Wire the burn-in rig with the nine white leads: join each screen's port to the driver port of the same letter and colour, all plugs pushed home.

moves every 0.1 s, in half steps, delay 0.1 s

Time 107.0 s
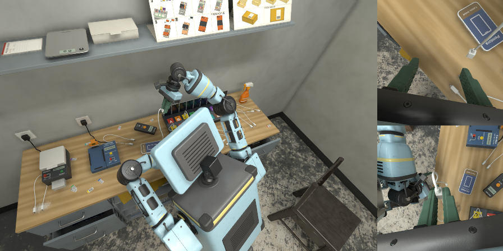C551 R480679414469590470431500572010e560674424 L478770392446582521550510586069e447701340

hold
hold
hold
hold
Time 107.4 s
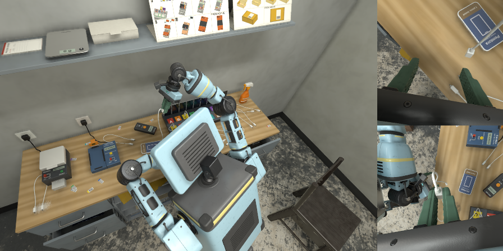C551 R480679414469590470431500572010e560674424 L478770392446582521550510586069e447701340

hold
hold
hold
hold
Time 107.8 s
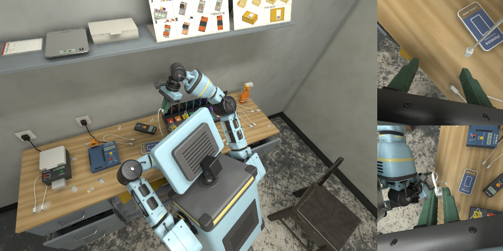C551 R480679414469590470431500572010e560674424 L478770392446582521550510586069e447701340

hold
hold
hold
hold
